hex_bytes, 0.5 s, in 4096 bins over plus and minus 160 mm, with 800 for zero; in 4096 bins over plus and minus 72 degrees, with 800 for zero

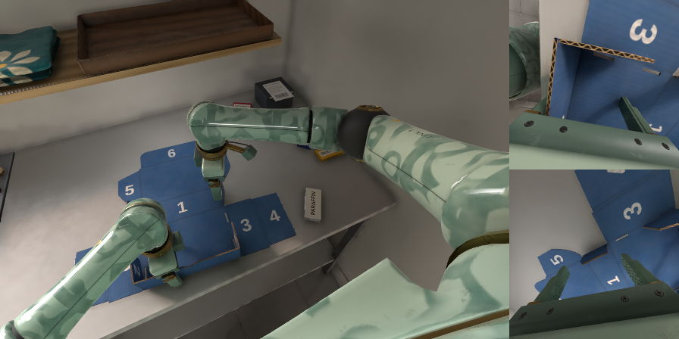R -97 529 393, -3 100 7, 5 7 -100, 95. L -200 608 202, -1 100 2, -38 -3 92, 94. Base. Camera 621, 0 78 63, 100 0 0

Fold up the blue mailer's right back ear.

856801A577CD80869E21E800800800800800800263800800800
